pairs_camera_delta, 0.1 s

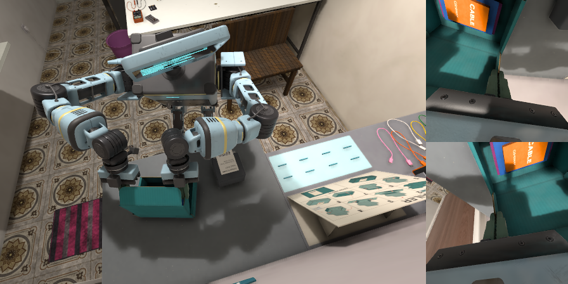R -299 184 688, 0 85 52, 100 5 -8, 2. L -96 180 680, 7 85 53, 100 -7 -1, 2. Base. Camera 862, -4 -49 -87

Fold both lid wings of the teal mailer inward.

R: position x=+3 y=-5 z=+17 rotation rx=-7.0 ry=+1.2 rz=+2.0 grip=-1 | L: position x=+1 y=-4 z=+13 rotation rx=-9.3 ry=-0.6 rz=-0.9 grip=-2 | base forward=+0 left=+0 turn_left=+0.0
